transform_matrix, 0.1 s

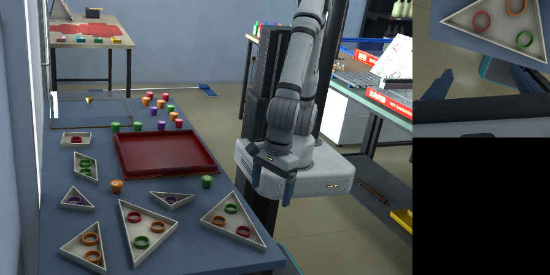R 358 -205 891, -1 1 -100, -91 -42 0, 97. Base. Camera 1274 -683 1478, -87 27 -40, 26 96 9
matrix: 0.422 -0.906 -0.006 0.358 -0.906 -0.422 0.009 -0.205 -0.011 0.002 -1.000 0.891; gripper: 0.097
base: 0.000 0.000 0.000

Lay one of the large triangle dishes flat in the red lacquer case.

matrix: 0.188 -0.982 -0.004 0.342 -0.982 -0.188 0.002 -0.247 -0.003 0.004 -1.000 0.861
